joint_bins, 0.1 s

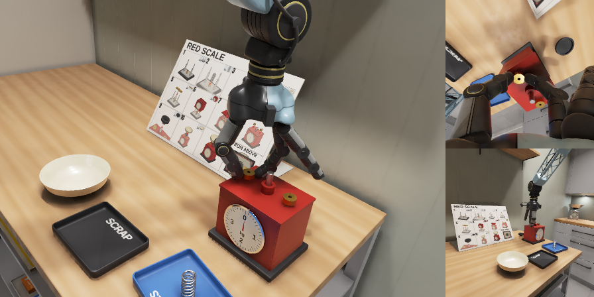R joints 32 39 -7 92 6 50 22, 643 -428 155, 0 1 -100, 47 -89 -1, 20, tips 0 -24 175, 30 123 159, 0 19 177, -30 123 159. Torso joints 517. Camera 72 -541 514, 84 25 -49, 34 -94 9

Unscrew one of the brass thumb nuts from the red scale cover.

134 128 137 128 120 128 98 6 128 128 128 128 127 129 128 128 128 128 126 129 128
